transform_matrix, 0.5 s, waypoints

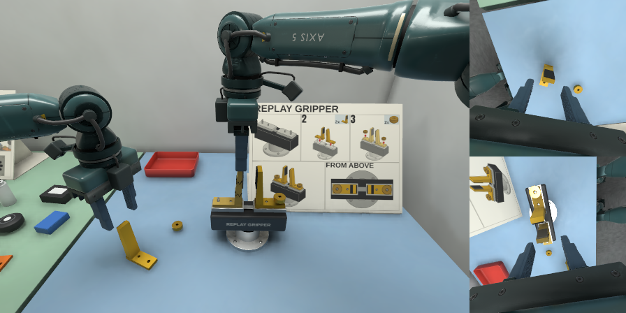R 502 -6 1004, -1 0 -100, -100 -1 1, 46. L 448 230 909, 0 0 -100, 92 -38 0, 49. Base. Head 1 29. Camera 120 1 1219, 87 1 -49, 1 -100 0
right matrix: 0.011 -1.000 -0.014 0.502 -1.000 -0.011 0.005 -0.006 -0.005 0.014 -1.000 1.004; gripper: 0.046
left matrix: 0.385 0.923 0.001 0.448 0.923 -0.385 0.003 0.230 0.003 -0.001 -1.000 0.909; gripper: 0.049
base: 0.000 0.000 0.000
head: 0.010 0.508

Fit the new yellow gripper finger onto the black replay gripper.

right matrix: -0.001 -1.000 -0.011 0.511 -1.000 0.001 0.008 -0.006 -0.008 0.011 -1.000 0.986; gripper: 0.043
left matrix: 0.397 0.918 -0.003 0.447 0.918 -0.397 0.004 0.231 0.002 -0.004 -1.000 0.888
base: -0.001 0.000 0.000
